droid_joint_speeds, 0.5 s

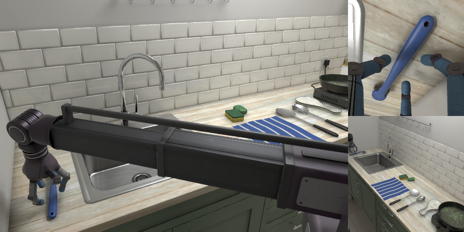R joints -90 211 245 -9 -83 -38, 93 925 941, 15 12 -98, -61 79 0, 58, tips 0 -37 147, 32 18 147, -32 18 147. Torso joints 703. Camera -398 361 1483, 87 28 -41, 31 -95 0

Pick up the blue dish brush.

[0.00, -0.001, -0.001, -0.01, 0.01, 0.01, 0.59, 0.000, 0.000, 0.000, 0.000, 0.000, 0.000, 0.000, 0.000, 0.000, -0.027]
